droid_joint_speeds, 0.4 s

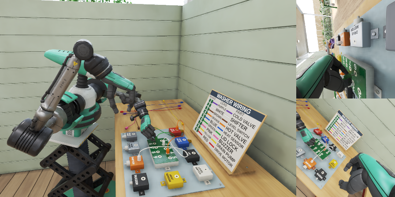R joints 110 73 -46 89 102 -108 -7, 428 -390 379, -1 0 -100, 85 53 -1, 16, tips 15 25 124, 15 68 126, 7 43 74, -10 40 66, -21 39 60. L joints 72 37 -71 118 52 -50 -38, 500 -56 69, 71 -13 -69, 21 98 4, 3, tips 17 -34 124, 16 -59 125, 6 -45 65, -10 -42 59, -21 -40 53. Torso joints 205. Base. Camera 593 -904 594, -14 94 -32, 99 15 0

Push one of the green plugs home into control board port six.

[0.00, 0.00, 0.00, 0.00, 0.00, 0.00, 0.00, 0.83, 0.000, 0.000, 0.000, 0.000, 0.000, 0.000, 0.000, 0.000, 0.000, 0.000, 0.000, 0.000, 0.000, 0.000, 0.000, -0.01, -0.03, -0.01, -0.06, -0.01, 0.02, -0.02, 1.00, 0.000, 0.000, 0.000, 0.000, 0.000, 0.000, 0.000, 0.000, 0.000, 0.000, 0.000, 0.000, 0.000, 0.000, 0.000, 0.000, 0.000, 0.000, 0.000]
